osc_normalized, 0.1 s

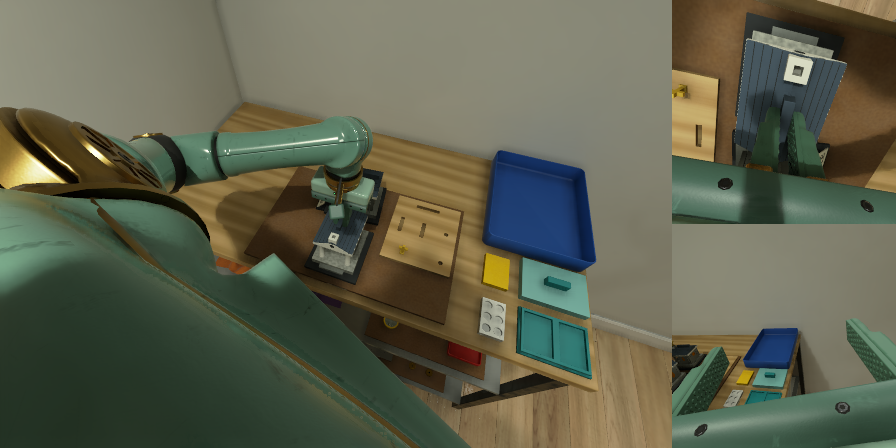R 357 -467 475, 79 61 -7, 61 -79 9, 110. L 359 317 142, -1 0 -100, -42 91 0, 10. Base. Head 46 55. Camera 81 52 668, 40 41 -82, 71 -70 0

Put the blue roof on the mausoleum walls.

[0.000, 0.000, 0.000, 0.000, 0.000, 0.000, -1.00, -0.001, -0.002, -0.012, 0.000, 0.000, 0.000, 0.99, 0.000, 0.000, 0.000, 0.000, 0.000]
